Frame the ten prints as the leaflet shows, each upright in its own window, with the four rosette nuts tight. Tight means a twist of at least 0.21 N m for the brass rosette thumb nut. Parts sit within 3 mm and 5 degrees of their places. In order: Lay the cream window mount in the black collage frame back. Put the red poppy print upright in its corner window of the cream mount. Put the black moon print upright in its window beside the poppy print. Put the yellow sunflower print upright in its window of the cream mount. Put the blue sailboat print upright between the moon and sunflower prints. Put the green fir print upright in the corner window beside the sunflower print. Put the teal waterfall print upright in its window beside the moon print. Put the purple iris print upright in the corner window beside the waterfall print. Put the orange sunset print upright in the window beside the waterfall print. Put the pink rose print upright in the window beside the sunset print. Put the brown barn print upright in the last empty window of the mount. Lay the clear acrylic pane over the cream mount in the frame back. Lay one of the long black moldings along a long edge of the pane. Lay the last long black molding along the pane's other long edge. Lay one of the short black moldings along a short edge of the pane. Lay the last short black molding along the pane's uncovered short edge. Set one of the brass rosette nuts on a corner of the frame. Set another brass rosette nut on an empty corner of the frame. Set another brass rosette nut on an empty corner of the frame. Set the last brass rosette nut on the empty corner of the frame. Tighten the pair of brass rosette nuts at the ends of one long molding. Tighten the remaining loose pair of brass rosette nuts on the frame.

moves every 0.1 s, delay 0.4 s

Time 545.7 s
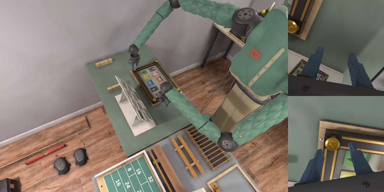C556 R482800533501600500561500579046e568667585 L542790426501600500571499430045e631746336

L495509506
L499503500501499501500
hold
hold
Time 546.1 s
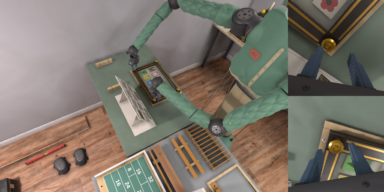C556 R481802532500600499553500585046e568668584 L529800444501600499584499445045e623746358

hold
hold
hold
R502498500 L502498499
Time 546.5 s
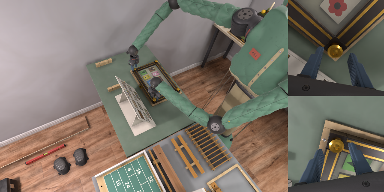C556 R481802532500600500554500584046e568668584 L527802445500600500585500447045e623746361

hold
hold
hold
hold
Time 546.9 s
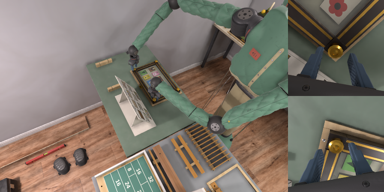C556 R481802532500600499554500584046e568668584 L527802445500600500585500447045e623746361

R501505501500500500493 L501505500500500500494
R501511501 L500511500
R502512500e487509486 L500512500
R501508500501500500476 L501508500500500500480
